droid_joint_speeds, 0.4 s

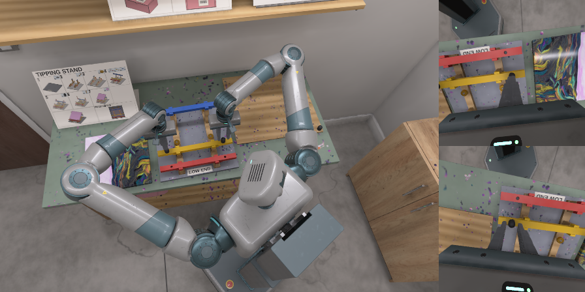R joints 110 38 -93 133 -72 86 -58, 416 -138 129, 0 0 -100, 46 89 0, 32. L joints 116 28 -106 110 111 -80 49, 537 99 138, 0 0 -100, 46 89 0, 0. Torso joints 607. Base. Camera -43 283 1228, 35 -30 -89, -63 -77 1

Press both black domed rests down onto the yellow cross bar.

[0.00, 0.00, 0.00, 0.00, 0.00, 0.00, 0.00, 1.00, 0.00, 0.00, 0.00, 0.00, 0.00, 0.00, 0.00, 1.00, 0.000, 0.000, 0.000, 0.000]
